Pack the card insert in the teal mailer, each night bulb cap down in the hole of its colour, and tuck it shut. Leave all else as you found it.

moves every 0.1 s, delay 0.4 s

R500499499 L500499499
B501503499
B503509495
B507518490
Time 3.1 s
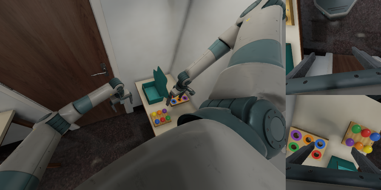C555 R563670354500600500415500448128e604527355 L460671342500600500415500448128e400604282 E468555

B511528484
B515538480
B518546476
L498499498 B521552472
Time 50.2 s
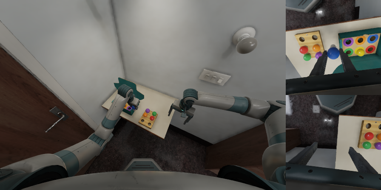C551 R563666330500600500417500555110e639585296 L479668359512597521412501547041e433645282 E500550

L444500538
L446502537
R499499499 L455516530
L467532522
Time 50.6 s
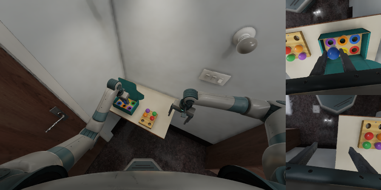C551 R563666330500600500417500555110e639585296 L460668372512597521412501547041e421641288 E500550

L481540511
L492537504
L498524500
hold
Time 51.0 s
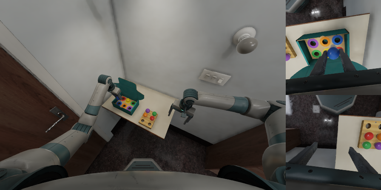C551 R563666330500600500417500555110e639585295 L442673385512597520412501547041e411634294 E500550

L500503499
hold
hold
L500507499
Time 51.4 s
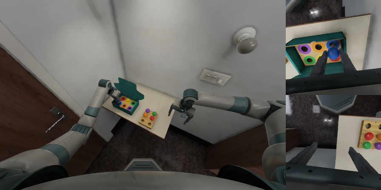C551 R563666330500600500417500555110e639585296 L440683387512597521412500547041e411636292 E500550

L500514500
L500520499
L500520499
L500518499
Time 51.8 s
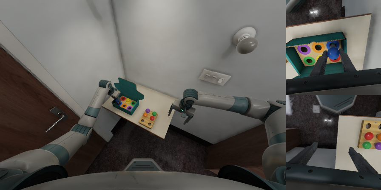C551 R563666330500600500417500555110e639585296 L440683387512597521412500547041e411636292 E500550

L499515499
L499510500501501500500
L499505499
hold
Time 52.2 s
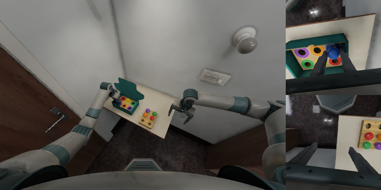C551 R563666330500600500417500555110e639585296 L440690387512597521412500547041e412637291 E500550

hold
L499500499500500500504
hold
hold
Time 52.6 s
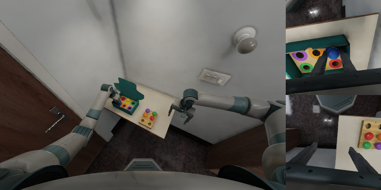C551 R563666330500600500417500555110e639585296 L440693387512597521412500548041e412637290 E500550

hold
L500492499
L500482499
L501467499
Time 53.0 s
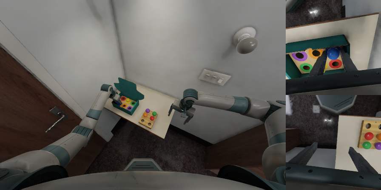C551 R563666330500600500417500555110e639585295 L440693387512597521412500548045e412637290 E500550

L502453498
L512452493
L529464483
L546482474e525511495
L556496469
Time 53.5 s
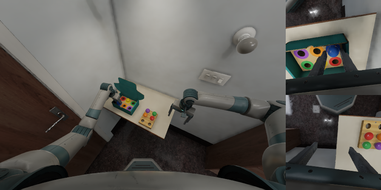C551 R563666330500600500417500555110e639585296 L440689387512597522412500548045e412637290 E500550

L558503468
L559506468
L559506468
L559506468
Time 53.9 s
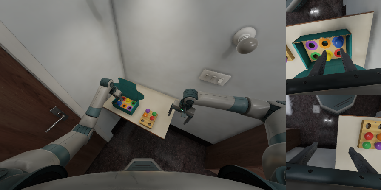C551 R563665330500600500417500555110e639585296 L450675381512597522412500548045e417638290 E500550

L558506468
L558507468
L558507468
L557506468
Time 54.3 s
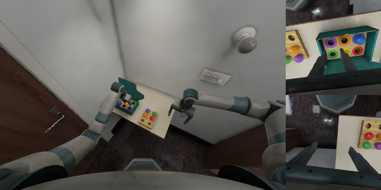C551 R563665330500600500417500555110e639585296 L471677371511597522412500548045e428644285 E500550

L551505472
L540503478
L526502485
hold
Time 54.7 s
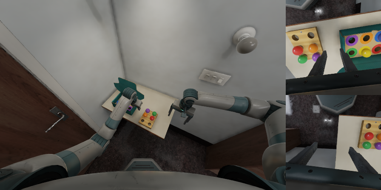C551 R563665330500600500417500555110e639585296 L491680360511597522412500548045e440647279 E500550

hold
hold
hold
hold
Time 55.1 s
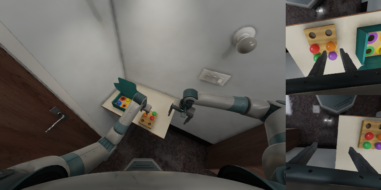C551 R562665330500600500417500555110e639585296 L503681354511597522412500548045e446648277 E500550

L499507499500499500505
L499515499
L499524499
L499527500
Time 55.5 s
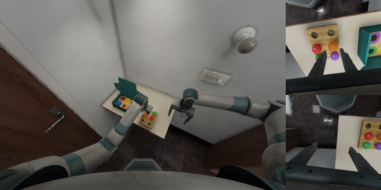C551 R563665330500600500417500555110e639585296 L504681353512597521412500548045e447648276 E500550

L499525499
L499520499
L499512498
L499505499
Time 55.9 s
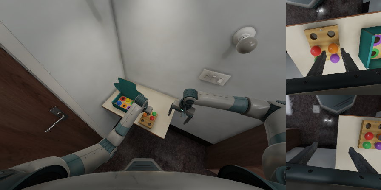C551 R562665330500600500417500555110e639585296 L504687353511597521412500547050e447648275 E500550

hold
hold
L499499499500500500489
hold
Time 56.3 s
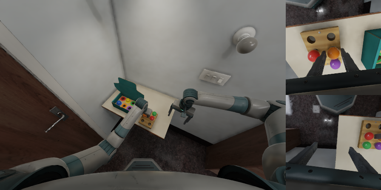C551 R562665330500600500417500555110e639585296 L504694353511597521412500547050e446649273 E500550

L499497499
L499487500
L499474500
L500457500
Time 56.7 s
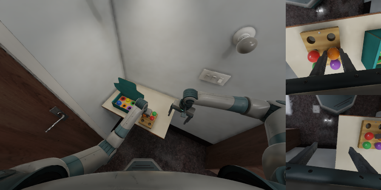C551 R563665330500600500417500555110e639585296 L504694353511597521412500547041e446649273 E500550

L498446500
L489442504
L477447510
L460464519
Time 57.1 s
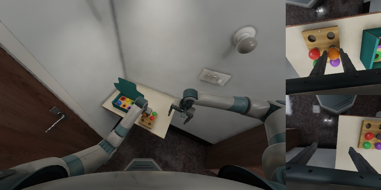C551 R563665330500600500417500555110e639585296 L504687353511597522412500547041e447648275 E500550

L449481525
L441493529
L438498530
L438499530
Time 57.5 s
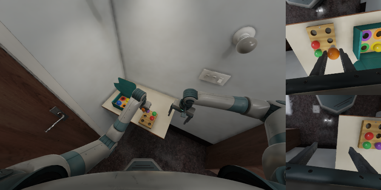C551 R562665330500600500417500555110e639585296 L498669356512597522412500547041e445645282 E500550

L438499531
L439500531
L441503530
L451518524
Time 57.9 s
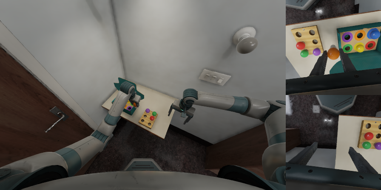C551 R563665330500600500417500555110e639585296 L478668366512597521412500547041e433643287 E500550

L463534517
L479540509
L490536503
L498522500
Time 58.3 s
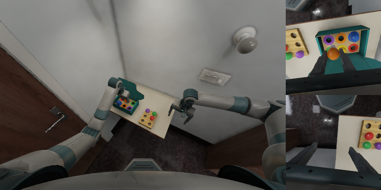C551 R563665330500600500417500555110e639585296 L459670377512597521412500547041e421639291 E500550

L500510499
L500502499
hold
hold
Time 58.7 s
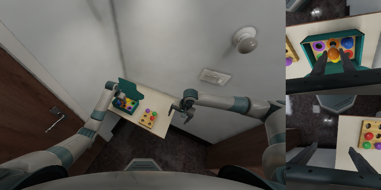C551 R563665330500600500417500555110e639585296 L453682379512597521412500547041e419640288 E500550

L499507499
L499514499
L499520499
L499520499
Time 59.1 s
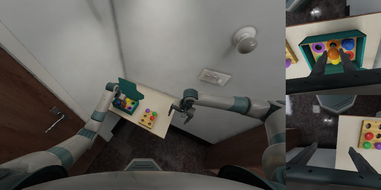C551 R563665330500600500417500555110e639585296 L453683380511597521412500547041e419640287 E500550

L499519499
L499516499
L499510499
L499504499
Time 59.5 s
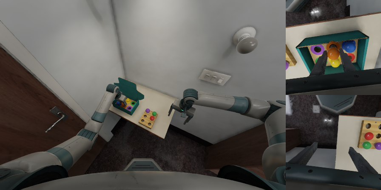C551 R563665330500600500417500555110e639585296 L453689380511597521412500547041e419641286 E500550

hold
hold
L499501499500500500504
hold
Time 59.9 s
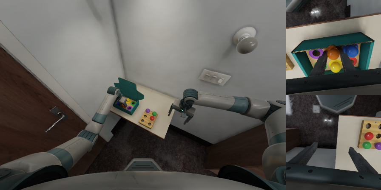C551 R563665330500600500417500555110e639585296 L453693380511597521412500547041e419642285 E500550

hold
hold
L500492499
L500481499
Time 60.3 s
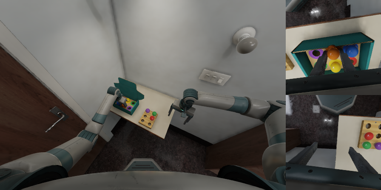C551 R563665330500600500417500555110e639585296 L453693380511597521412500547045e419642285 E500550

L500466499
L502451498
L513451492
L531464483
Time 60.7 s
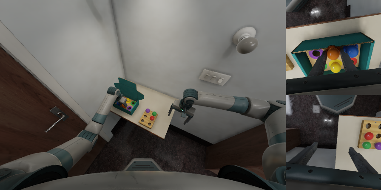C551 R563665330500600500417500555110e639585296 L453691379511597521412500547045e419642285 E500550

L547483474e529508496
L556496469e535511489
L560503467e538512486
L560506467
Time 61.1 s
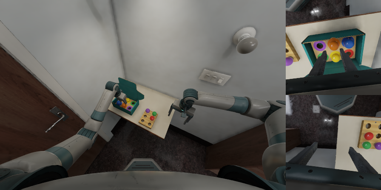C551 R563665330500600500417500555110e639585296 L457677377511597522412500547045e420640288 E500550

L560506468
L559507468
L559506468
L560507467
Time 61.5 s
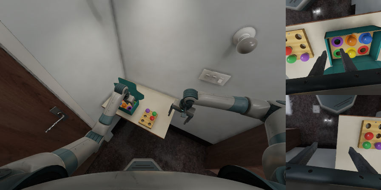C551 R563666330500600500417500555110e639585296 L474676368511597522412500547045e429643285 E500550

L560506467
L559506468
L552505471
L541503477
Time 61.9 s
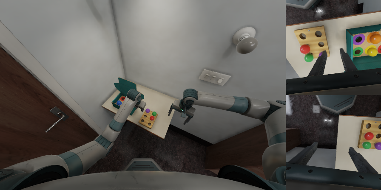C551 R563666330500600500417500555110e639585296 L497679356511597522412500547045e445647278 E500550

L526502485e512499498
L512501492e502499503
L504499497e498499504
hold
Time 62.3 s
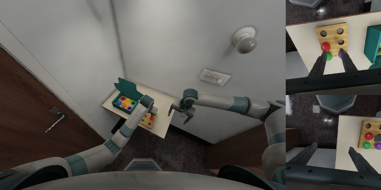C551 R562666330500600500417500555110e639585296 L514681348511597522412499547045e454648274 E500550

hold
hold
hold
L498507499500501500505
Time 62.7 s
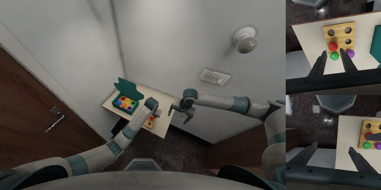C551 R562665330500600500417500555110e639585296 L519682345511597522412500547045e457648273 E500550

L498516500
L497525500
L498527500
L498525499
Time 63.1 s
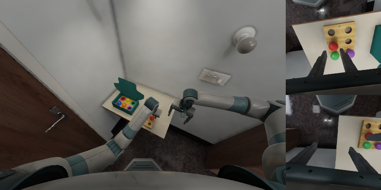C551 R562665330500600500417500555110e639585296 L520682345511597522412500547050e457648273 E500550

L499520499
L499512499
hold
L499501499
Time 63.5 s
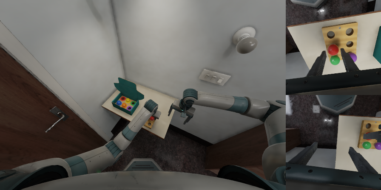C551 R562665330500600500417500555110e639585296 L519691345511597521412500548050e455649271 E500550

hold
hold
L499499499500500499489
hold
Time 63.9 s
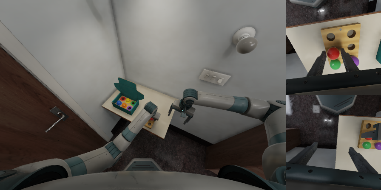C551 R562665330500600500417500555110e639585296 L519694345511597521412500548050e455649270 E500550

hold
hold
L500492499
L500481499
L500465500
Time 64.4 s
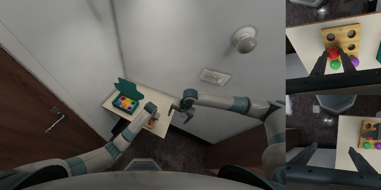C551 R562666330500600500417500555110e639585296 L519694345512597521412500548041e454649270 E500550

L499452499
L494444503
L486442509
L473453520
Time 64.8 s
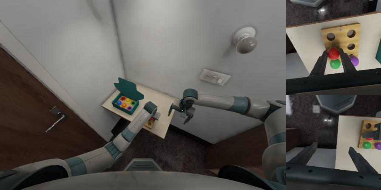C551 R562666330500600500417500555110e639585296 L519691345512597521412500548041e455649271 E500550

L461471530
L451488537
L447497540
L446499541
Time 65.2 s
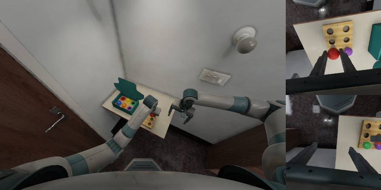C551 R562666330500600500417500555110e639585296 L518675346512597522412501548041e457647276 E500550

L446499540
L446499541
L446499541
L445499541
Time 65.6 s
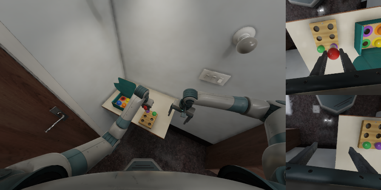C551 R562666330500600500417500555110e639585296 L503668358512597521412501548041e449644285 E500550

L445498541
L445499540501499501500
L446499541
L447499540
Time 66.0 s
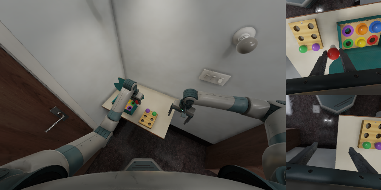C551 R563665330500600500417500555110e639585296 L483668374512597521412501548041e436639294 E500550

L446499541
L452509536
L462526528
L475539516
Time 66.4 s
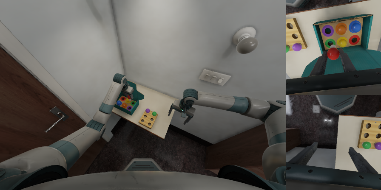C551 R563665330500600500417500555110e639585295 L467668386512597521412500548041e428634299 E500550

L488540507
L496530501
L500516499
L500505499
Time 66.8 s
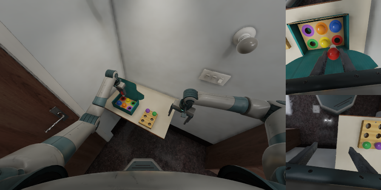C551 R563665330500600500417500555110e639585295 L451671399512597521412500547041e421628305 E500550

hold
hold
L500507499
L500515499
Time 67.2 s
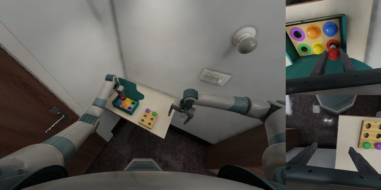C551 R563665330500600500417500555110e639585295 L448683401511597521412500547041e421629304 E500550

L500521498
L499520499
L499519498
L499516498
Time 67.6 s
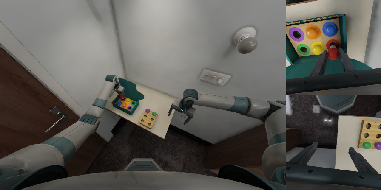C551 R563665330500600500417500555110e639585295 L448685401511597522412500547041e422629304 E500550

L500511498
hold
hold
hold
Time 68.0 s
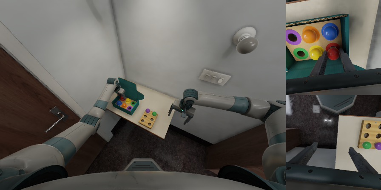C551 R563665330500600500417500555110e639585296 L448691402511597522412500547042e422630303 E500550

hold
L499499499500500500500
hold
hold
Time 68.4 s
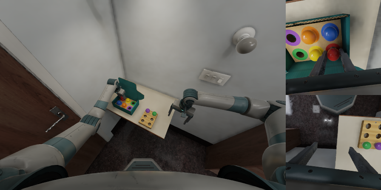C551 R563666330500600500417500555110e639585296 L448692402511597522412499547042e423630304 E500550

hold
L499499499500500500504
hold
hold
